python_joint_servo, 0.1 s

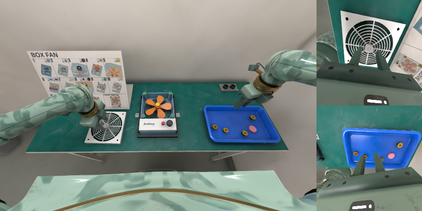R joints 96 76 -100 118 112 -95 57, 407 -368 146, 0 1 -100, 24 -97 -1, 26. L joints 47 58 -61 123 95 -109 -2, 375 258 56, 0 0 -100, 99 -10 0, 42. Torso joints 292. Base. Camera 153 -2 563, 53 -1 -85, -2 -100 0
right.servo_j([1.684, 1.330, -1.745, 2.059, 1.957, -1.650, 0.995])
right.gripper.move(0.026)
left.servo_j([0.818, 1.007, -1.058, 2.151, 1.654, -1.902, -0.039])
left.gripper.move(0.042)
torso.move(0.292)
base.move(0.000, 0.000, 0.000)

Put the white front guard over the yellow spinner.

right.servo_j([1.675, 1.414, -1.717, 1.968, 1.986, -1.664, 0.825])
right.gripper.move(0.025)
left.servo_j([0.819, 1.006, -1.059, 2.150, 1.655, -1.903, -0.038])
